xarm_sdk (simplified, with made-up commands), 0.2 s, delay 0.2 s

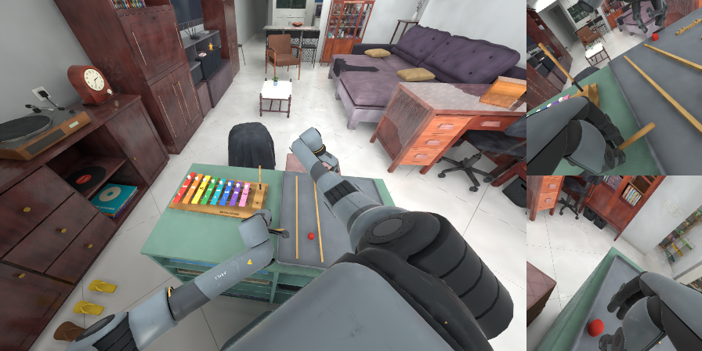R 484 -632 65, -1 1 -100, -70 -71 0, 32, tips 17 22 123, 26 71 125, 6 71 124, -13 40 67. L 392 -234 34, -8 -11 -99, -83 55 1, 3, tips 16 -36 124, 24 -55 125, 6 -56 124, -13 -42 57. Base. Head -32 46. Camera 119 -43 681, 59 -37 -72, -53 -85 0
right.set_servo_cartesian([483.7, -631.5, 65.1, 180.0, 0.8, -44.4])
right.set_gripper_position(288)
right.move_thumb(16.6, 22.4, 123.5)
right.move_index(25.8, 71.5, 125.0)
right.move_middle(5.6, 71.2, 124.3)
right.move_ring(-13.1, 40.3, 66.7)
left.set_servo_cartesian([391.7, -234.0, 33.7, 179.6, -7.6, -123.6])
left.set_gripper_position(28)
left.move_thumb(16.3, -35.7, 123.9)
left.move_index(24.2, -55.1, 124.8)
left.move_middle(5.6, -55.6, 124.3)
left.move_ring(-13.5, -42.2, 57.0)
base.move(0.0, 0.0, 0.0)
head.move(-31.9, 46.0)

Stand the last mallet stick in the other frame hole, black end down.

right.move_thumb(16.6, 22.2, 123.5)
right.move_index(25.3, 71.6, 125.0)
right.move_ring(-13.3, 40.2, 66.2)
left.set_servo_cartesian([392.0, -234.2, 52.3, 179.6, -7.6, -123.6])
left.set_gripper_position(0)
left.move_thumb(18.3, -48.3, 120.2)
left.move_index(23.2, -48.2, 122.2)
left.move_middle(5.6, -50.9, 122.0)
left.move_ring(-13.2, -41.4, 57.5)
head.move(-31.8, 46.0)
